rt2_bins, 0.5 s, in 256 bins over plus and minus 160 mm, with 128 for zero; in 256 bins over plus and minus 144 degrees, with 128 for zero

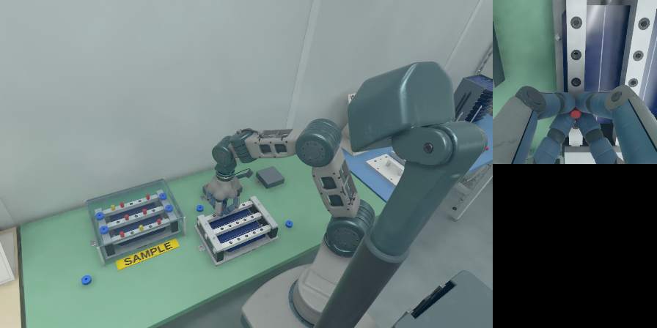R 485 67 80, -1 1 -100, -69 72 1, 8, tips 0 -12 157, 13 0 157, 0 14 158, -13 0 157. Base. Camera -150 453 921, 62 -45 -64, -52 -85 10

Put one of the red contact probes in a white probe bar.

0 128 128 128 128 128 128 224 128 118 130 140 128 131 128 140 131 116 128 131 128 128 128
